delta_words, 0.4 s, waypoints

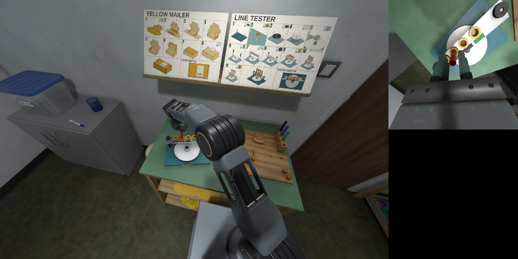R -69 580 533, 15 96 25, 86 0 -51, 23. Base. Camera 774, 0 74 67, 100 0 0

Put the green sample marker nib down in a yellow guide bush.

R right 153 up 12 away 3 tipaway 1 tipright 1 open 7 B500500500
